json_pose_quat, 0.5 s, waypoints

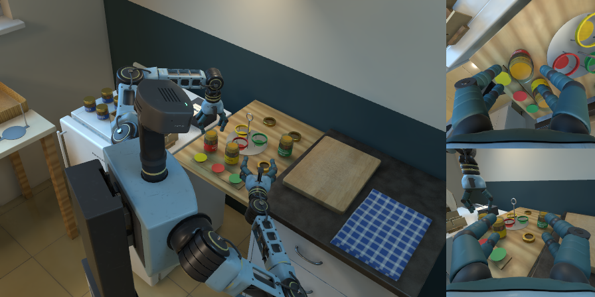R 481 121 164, 57 82 0, 82 -57 0, 75, tips 19 -45 131, 19 46 131, -19 46 131, -19 -46 131. L 466 431 124, 0 0 -100, 96 -27 0, 59, tips 19 38 131, 19 -37 131, -19 -37 131, -19 38 131. Base. Camera -224 -750 1158, 41 65 -64, 86 -50 5
{"right": {"position": [0.481, 0.121, 0.164], "rotation": [0.328, -0.626, -0.329, -0.627], "gripper": 0.075, "thumb": [0.019, -0.045, 0.131], "index": [0.019, 0.046, 0.131], "middle": [-0.019, 0.046, 0.131], "ring": [-0.019, -0.046, 0.131]}, "left": {"position": [0.466, 0.431, 0.124], "rotation": [0.001, -0.798, -0.603, -0.001], "gripper": 0.059, "thumb": [0.019, 0.038, 0.131], "index": [0.019, -0.037, 0.131], "middle": [-0.019, -0.037, 0.131], "ring": [-0.019, 0.038, 0.131]}, "base": [0.000, 0.000, 0.000]}

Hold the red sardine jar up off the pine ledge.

{"right": {"gripper": 0.074}, "left": {"position": [0.466, 0.432, 0.090], "gripper": 0.060, "index": [0.019, -0.039, 0.131], "middle": [-0.019, -0.039, 0.131]}}
